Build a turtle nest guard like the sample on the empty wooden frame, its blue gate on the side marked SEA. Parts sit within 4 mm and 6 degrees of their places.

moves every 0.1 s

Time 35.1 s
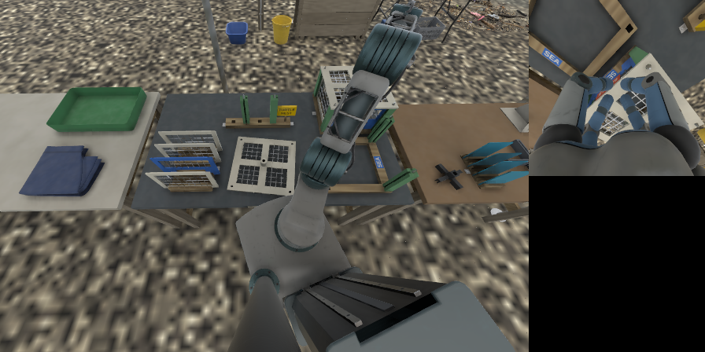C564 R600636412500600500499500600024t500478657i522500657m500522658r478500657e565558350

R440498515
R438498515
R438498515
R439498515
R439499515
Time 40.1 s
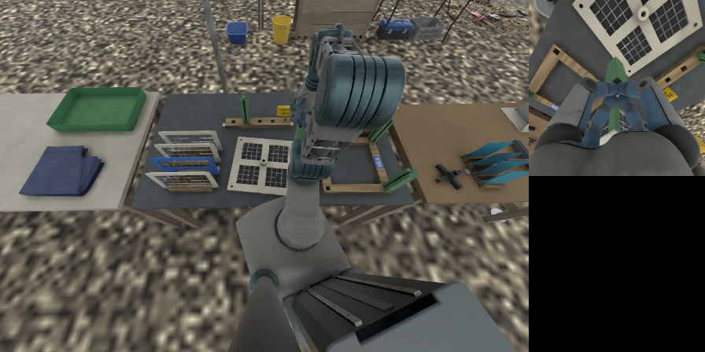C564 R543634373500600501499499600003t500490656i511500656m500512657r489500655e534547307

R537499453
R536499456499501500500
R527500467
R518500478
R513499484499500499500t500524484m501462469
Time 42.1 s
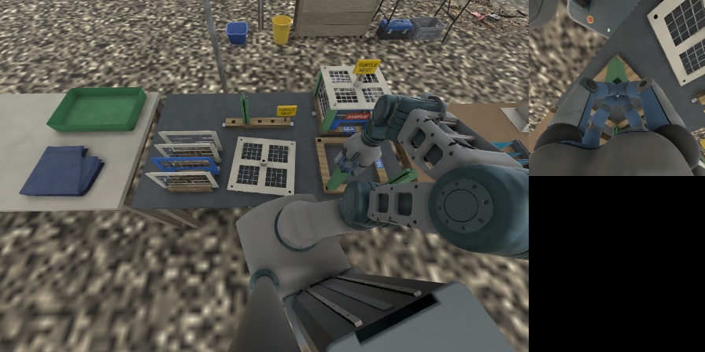C564 R577643330500600500500500600003t500490656i511500656m500512657r489500655e567550264

R500505500e503498503
Rt500523484i465501471m501462468r533501473
R500500500
Ri465501472m501462469r533501474
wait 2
R500500500
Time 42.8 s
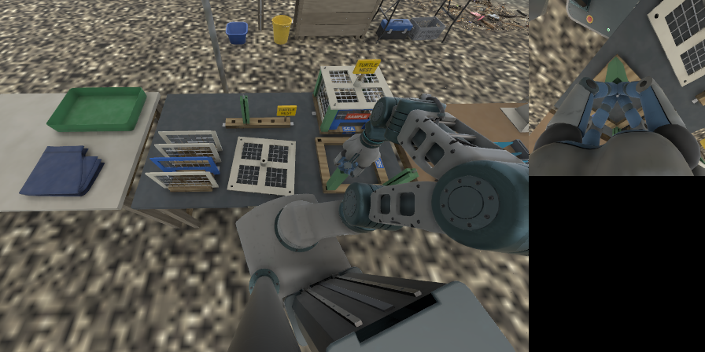C564 R578644330500600500500500600003t500490656i511500656m500512657r489500655e568549265

R500502500501499500500
R499504499502498500500
R499505499503498500500i465501472m501462469r533501474
R499505499i465501472m501462469r533501474
R499505499i465501472m501462469r533501474
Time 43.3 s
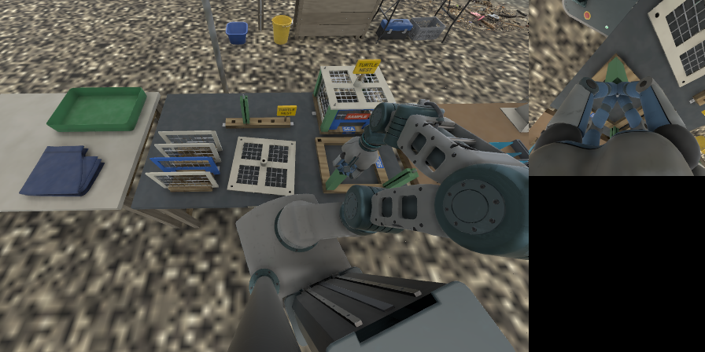C564 R577646329500600503497497600003t500490656i511500656m500512657r489500655e569548264

R500505500i465501472m501462469r533501474
R500505500i465501472m501462469r533501474
R500505500i465501472m501462469r533501474
R500505500i465501472m501462469r533501474
R500505500i465501472m501462469r533501474
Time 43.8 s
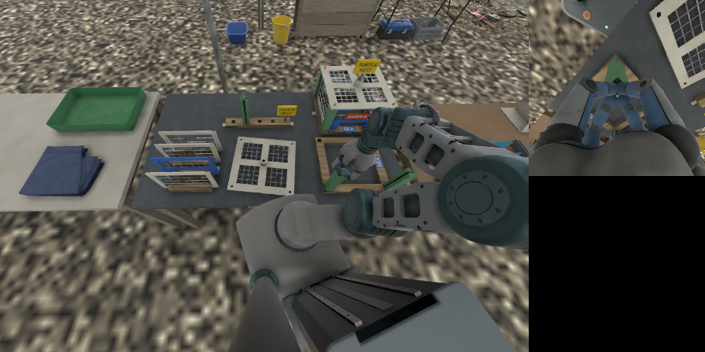C564 R577650329500600503497497600003t500490656i511500656m500512657r489500655e569547266

R500505500i465501472m501462469r533501474
R500505500i465501472m501462469r533501474
Rt501523485i465501471m501462468r533501474
Ri465501471m502462468r533501474
Ri465501471m502461468r533501474
Rt501523485i465501471m502461468r533501474
R500501500t500519488i471501478m501468476r528501480
Rt500507496i488501493m501487492r511501493
Rt500499500i501500500m500501500r499500500
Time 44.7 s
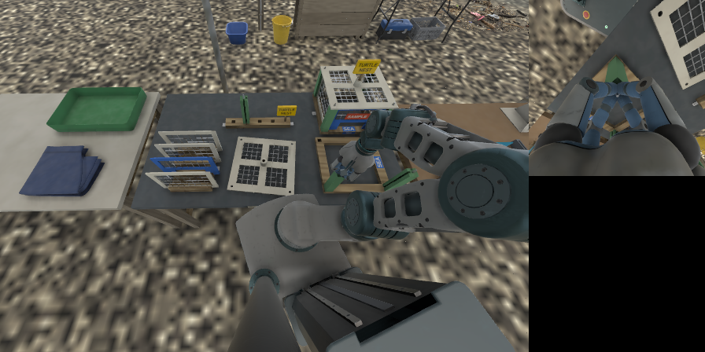C564 R577651330500600503497497600003t500490656i512500656m500512657r489500655e570547267

Rt500497500i503500500m500503500r497500500
Rt500495500i505500500m500504500r496500500
Rt500491500i508500500m500507500r492500500
Rt500490501i509500501m500508500r491500501
Rt500490502i509500502m500508501r495500502
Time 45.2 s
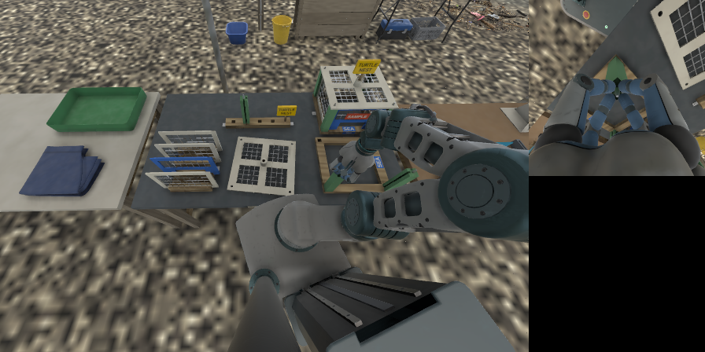C564 R577651330500600503497497600018t500482656i519500656m500519657r481500656e570547267

Rt500492503
Ri501500501m500501501r500500501
Rt500495502i498500500m500499500
Rm500498500
R500501500
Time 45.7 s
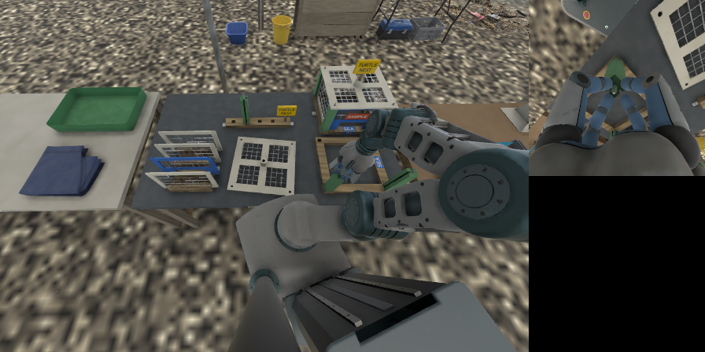C564 R577651330500600503497497600027t500476657i522500658m500522657r479500657e570547267

R500495500e502498499
R499486500499500500500t500499502e501497495
R496474502t500503500e499499493
R492467509498500500500t500504499
R482473520t500504499
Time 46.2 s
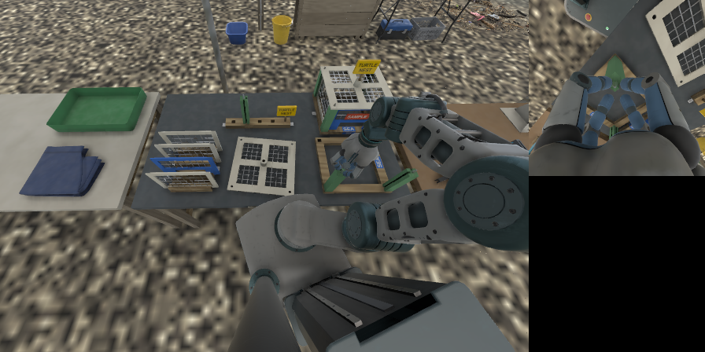C563 R576641331500600501497499600026t500476658i522500657m500521657r479500657e570546265

R470484533
R461493541499500500500
R457497543
R456498544
R457498544
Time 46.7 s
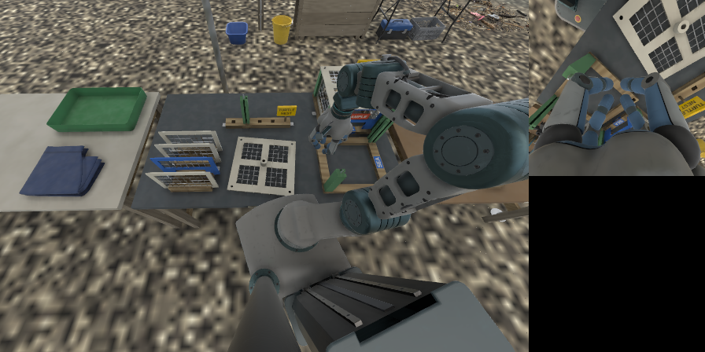C564 R556637352501600500498500600024t500478658i521500657m500521657r479500657e570546286

R457498544
R457499544
R457499544
R457498544501501501500
R457498544
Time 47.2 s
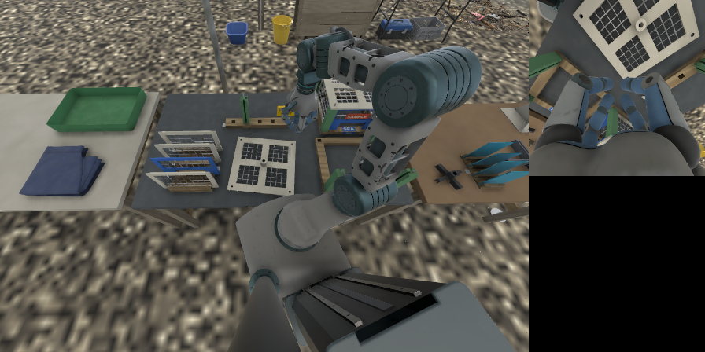C564 R533636376500600499498501600024t500478658i521500657m500521657r479500657e560549313

R457499544501500500500e473516544
R457499544e471517543
R458498543
R457498544
R457499544
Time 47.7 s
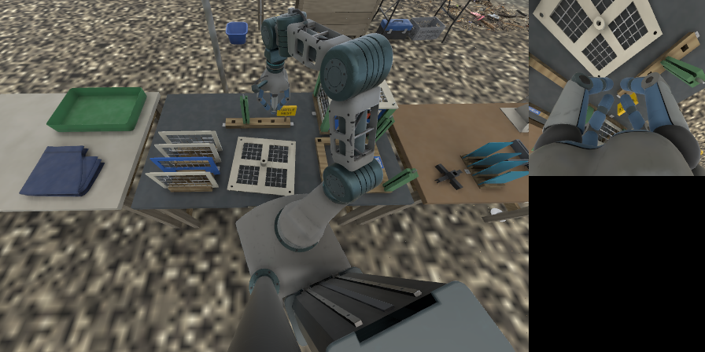C564 R512635397500600499498501600024t500478658i521500657m500521657r479500657e543557338

R457499544
R457499544
R458498543
R459498542
R463501538
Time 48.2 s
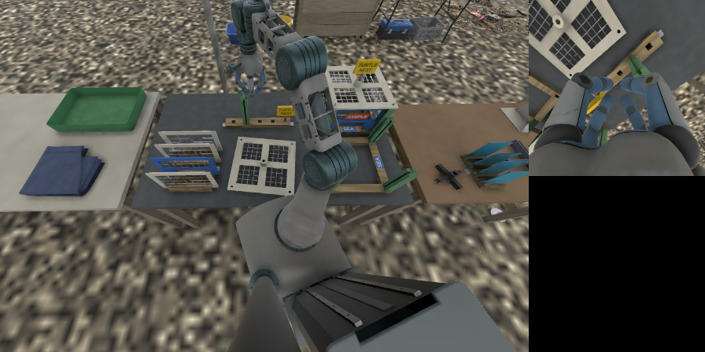C564 R487634423500600499498501600024t500478658i521500657m500521657r479500657e522570361

R469505532
R481513520501501500500e475513514
R492521509e488502504
R499519502e498499499
R500512500e501499498
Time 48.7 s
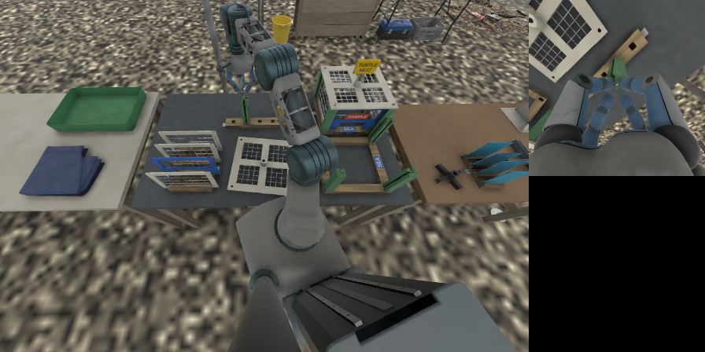C564 R478641433500600500499500600024t500478658i522500657m500521657r479500657e510577369

R500507500
R500505500
hold
hold
hold
hold
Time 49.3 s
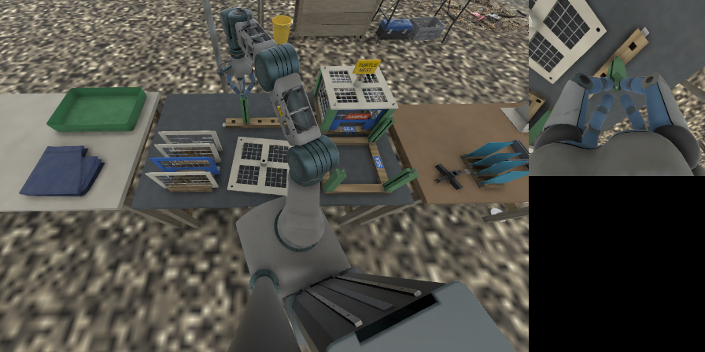C564 R477643433500600500499500600024t500478658i521500657m500521657r479500657e511577369

R500507500
R500514500t500506500i495500500m500495500r505500500
R500515500
R500512500500499500500t500506500i495500500m500495500r505500500
R500508500t500506500i495500500m500495500r505500500
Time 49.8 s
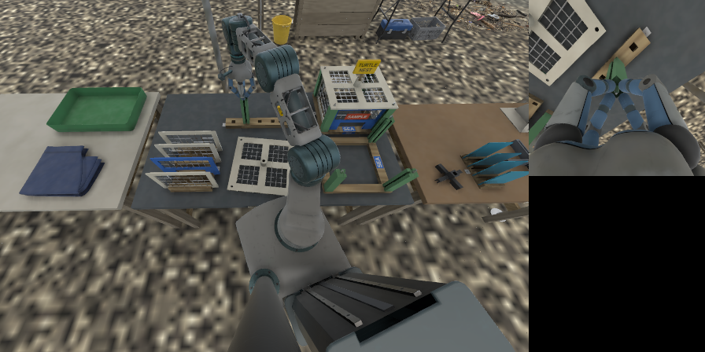C564 R477649433500600500499500600014t500484658i517500657m500517657r483500657e511578369

Rt500506500i495500500m500495500r505500500
Rt500506500i495500500m500495500r505500500
Rt500500499i495500500m500500499r505500500
Ri495500500m500500499r500500499
Rt500508496i492500495m500490495r509500495
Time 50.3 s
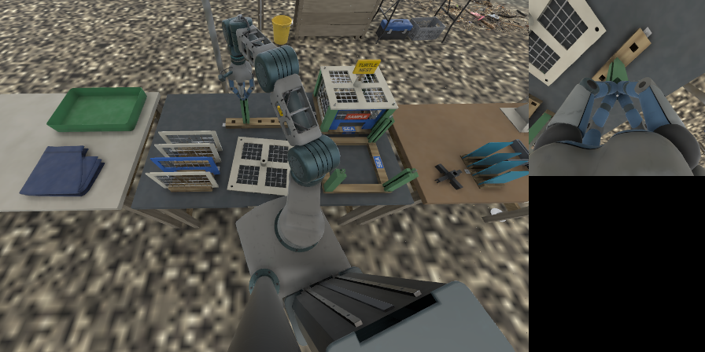C564 R477649433500600500498500600009t500488658i512500658m500515658r487500658e511578369

Rt500519490i477500484m500474485r525500484
Rt500527484i465500472m500462473r538500472
R501499500t500528481i462500469m500460469r540500468
R501493500t500527481i463500470m500460468
R501484500i464500470
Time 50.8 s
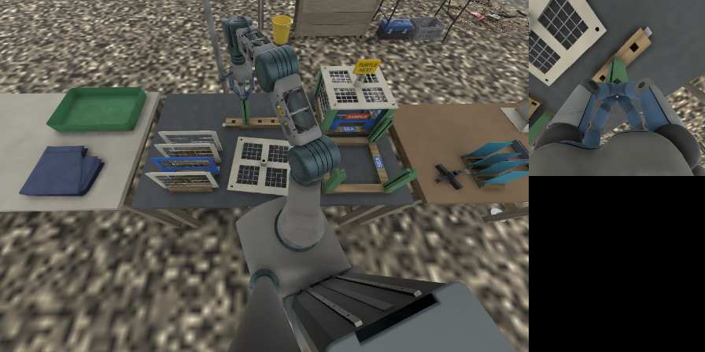C564 R478649433501600500498500600003t500491657i510500656m500513657r488500657e511578369

R502472499
R506465498
R521469493
R537480488
R549489485
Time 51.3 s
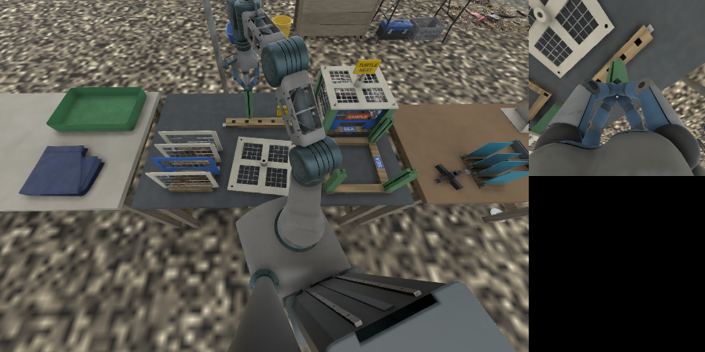C564 R486635430500600500498500600003t500491657i510500656m500513657r488500657e517570365

R552496483e542483480
R553499482i465500471e541484479
R554499482
R553499483
R553500483
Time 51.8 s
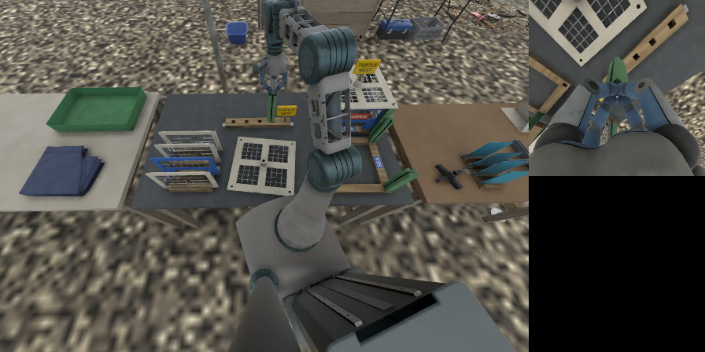C564 R515634421500600500498500600003t500491657i510500656m500513657r488500657e538560353

R554499483
R554499482
R552499482
R553499482i465501472r539501468
R553499483500501500500
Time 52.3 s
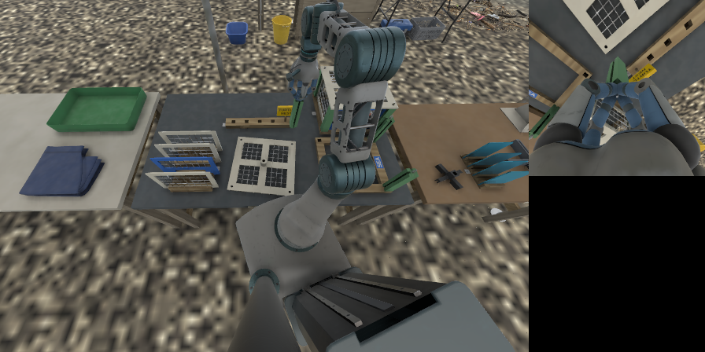C564 R541634412500600500498500600003t500491657i510500656m500513657r488500657e554555341

R554499483
R553499483e526499483
R552500483
R546502485i465501472m500459467r539501468
R537506488i466501473r539501468
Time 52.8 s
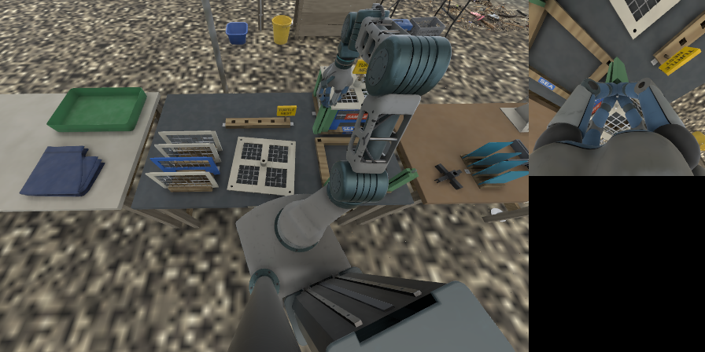C564 R571635402500600501499499600003t500491657i510500656m500513657r488500657e567553331

R522515493i466501473r539501468
R509521497i466501473r539501468
R501518499i466501473r539501468
R499511500i466501473r539501468
R500506500i466501473r539501468
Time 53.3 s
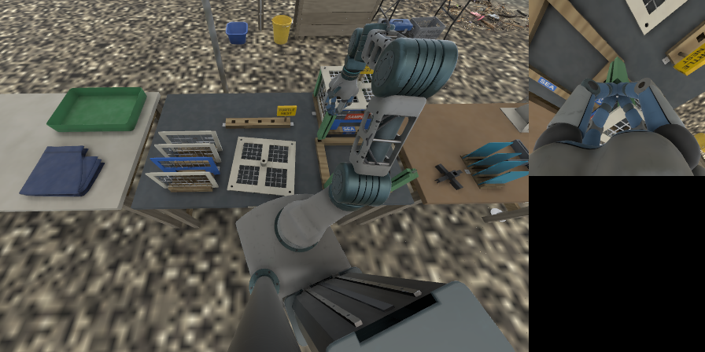C564 R577643400500600500499500600003t500491657i510500656m500513657r488500657e570555331

R500504500i466501473r539501468
Ri466502473r539501468
Ri466502474r539502468
Ri466502474r540502468
Ri466502474r540502468
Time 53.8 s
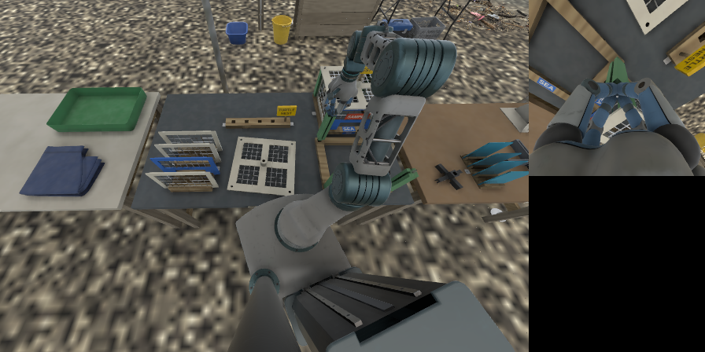C564 R577644400500600500499500600003t500491657i510500656m500513657r488500657e569555332

Ri466502474r539502468
Ri466502474r539502468
Ri466502474r539502468
Ri466502474r539502468
Rt500527480i466502474r539502468
R499502499i467502474r539502468
R498504498501500499500i467502475r539502468
R498504498501500498500i467502475r539502468
R499504498i467502475r539502468
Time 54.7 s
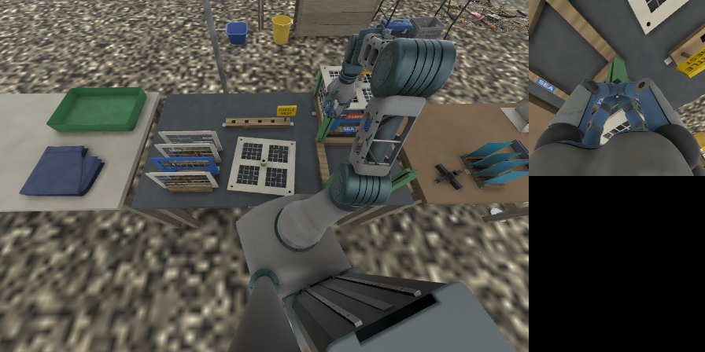C564 R577646399502600501499499600002t500491656i510500656m500513657r488500657e569555332

R500505499i467502475r539502468
R501505500i467502475r539502468
R500505500i467502474m500459466r539502468
R500508500i467502475r539502468
R500500500500500500500i467503475r539502469
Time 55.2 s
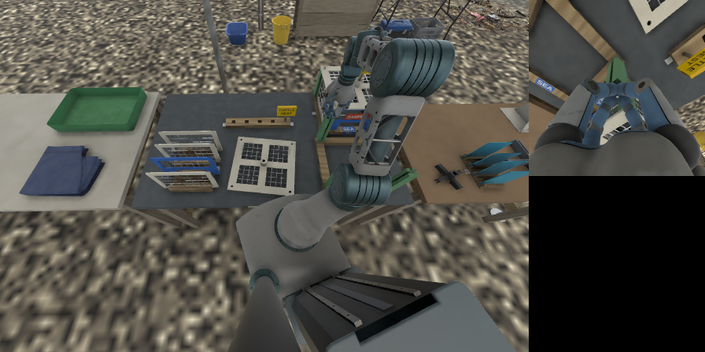C563 R577647400502600502499498600002t500492656i510500656m500513657r488500657e569555332

Rt500526482i464500470m500460469
hold
hold
hold
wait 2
R500501499
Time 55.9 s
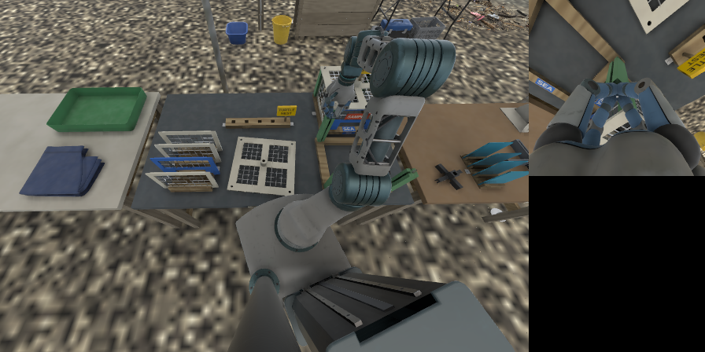C564 R577647399502600502499498600003t500491656i510500656m500513657r488500657e569555332

R500503499
R500505500
R500505500
R500505500
R500505500
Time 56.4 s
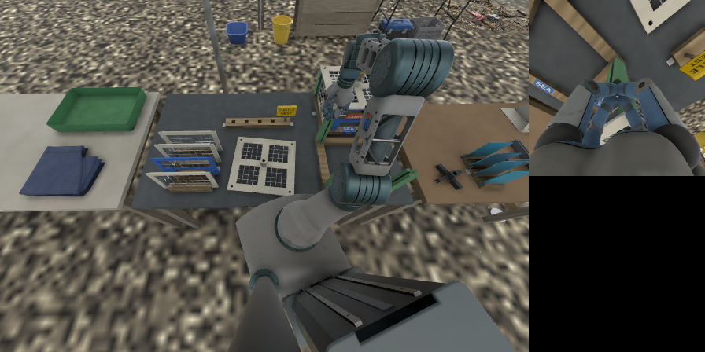C564 R577649399502600502499498600003t500491656i510500656m500513657r488500657e569555332

R500505500
R500504500
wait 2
Rt500515491i478500486m500476485r524500485
Rt500501499i498500499m500498499r502500499
Rt500498500i502500500m500502500r498500500
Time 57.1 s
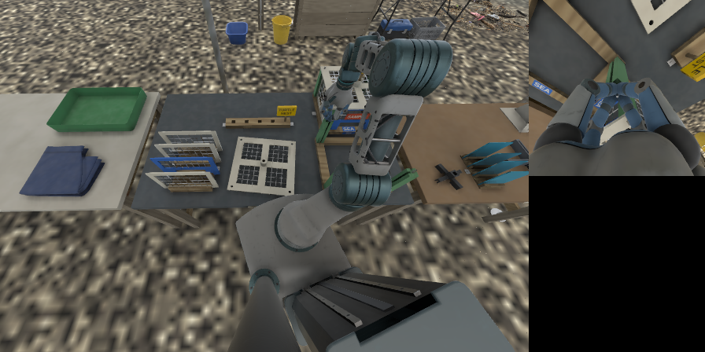C564 R577651399502600502499498600003t500491657i510500657m500513657r488500657e569555333

Rt500496500i504500500m500504500r496500500
Rt500490500i509500500m500509500r491500500
Rt500488500i511500500m500510500r490500500
Ri511500501m500510500r490500500
Rt500496501i509500501m500505500r496500500
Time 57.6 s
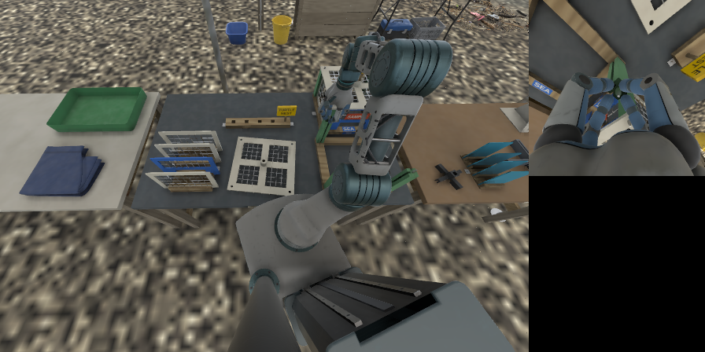C564 R577651399502600502499498600027t500478657i520500656m500524657r477500658e569556333

Rt500500501i507500501m500498500r501500500
Rm500496500
Rt500501500
Ri502500501
R500497500i501500501
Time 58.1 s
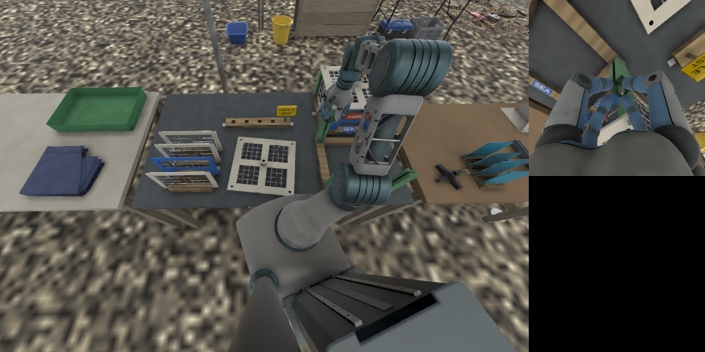C564 R577651399502600502499498600025t500478658i525500657m500522657r478500658e569556333

R500489500i500500501
R497479499499499501500i497500501
R493469497i496500500
R482470493499497501500t500498500i498500500m500502500r498500500
R464481485499495501500
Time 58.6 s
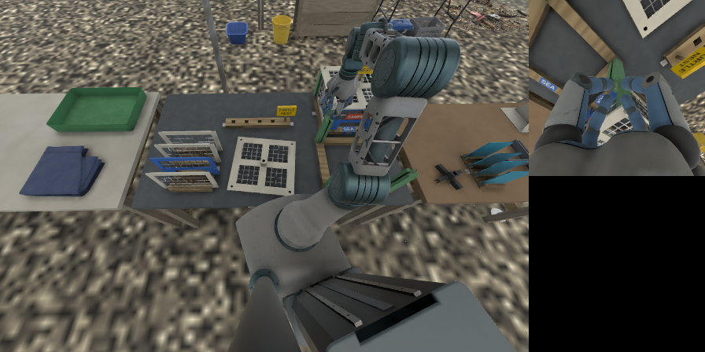C564 R575641398501600501498499600025t500478658i523500658m500522657r478500658e567552328

R450492479499493501500
R444499477499492500500
R442502477499492500500
R442502477500492500500
R442502476500492501500
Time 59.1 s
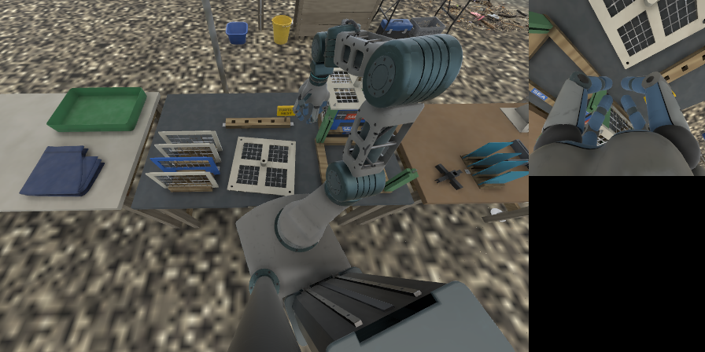C564 R544638386501600501483500598028t500476658i523500658m500524657r476500658e559548319

R442502475499492501500
R442502476499492501500
R442502477499492500500
R442502476500492500500
R442502476500492501500
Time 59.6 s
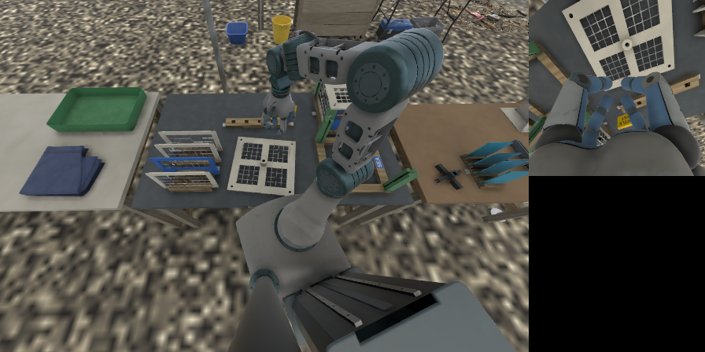C564 R512640373501600500468500595028t500476658i523500658m500524657r476500658e551547318

R443502476499492501500
R443502477499492501500
R442502477500492501500e474504510
R442502476500492500500e470506510
R443502476500492500500e466506509
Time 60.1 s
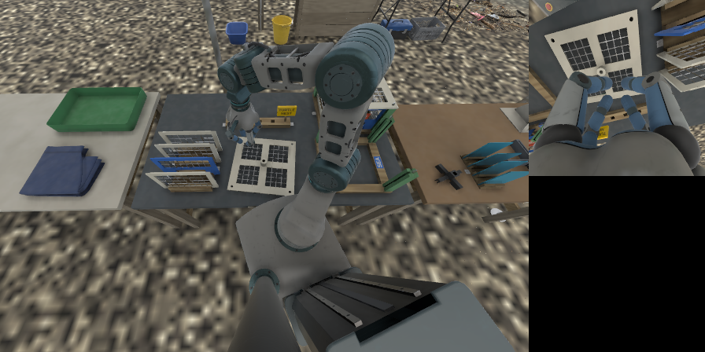C564 R481641360501600500455500589028t500476658i523500658m500524657r476500658e536548324

R442502477500491501500
R442502477500491501500
R443502476500492501500
R442502476500492501500
R442502476500492501500
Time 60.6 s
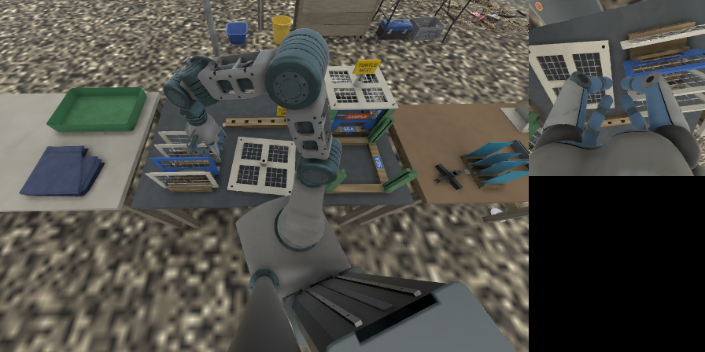C564 R450642347500600500441500581028t500476658i523500658m500524657r476500658e514552327

R443502476500492500500
R443502476500492500500
R446503478500493501500e455516496
R452505481500494501500e460518496
R465510486500495501500
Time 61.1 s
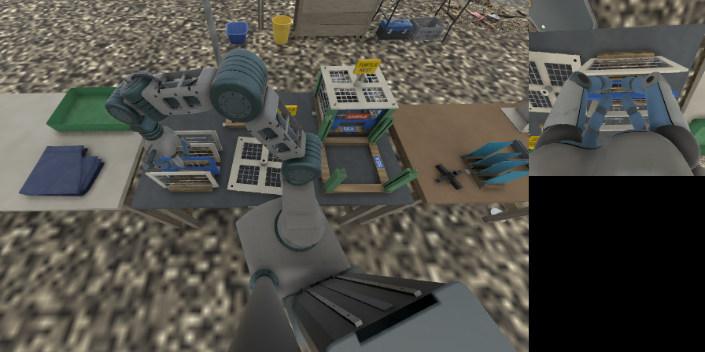C564 R420643336501600500431501572028t500476658i523500658m500524657r476500658e489560326

R481519492500497501500
R493522497
R499516500
R501510500
R501506500
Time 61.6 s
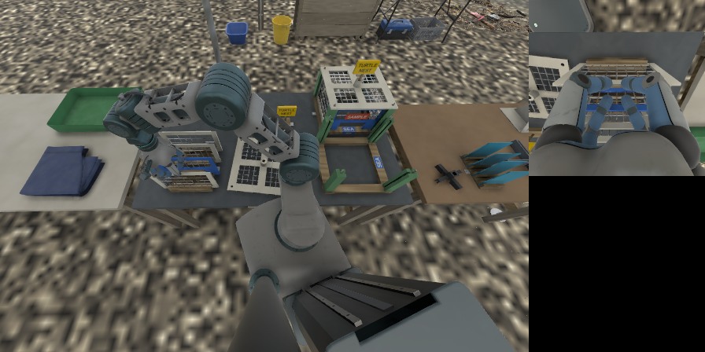C564 R415652333500600500429500570028t500476658i523500658m500524657r476500658e482564325

R501504501
hold
hold
hold
R500504500
R500509500
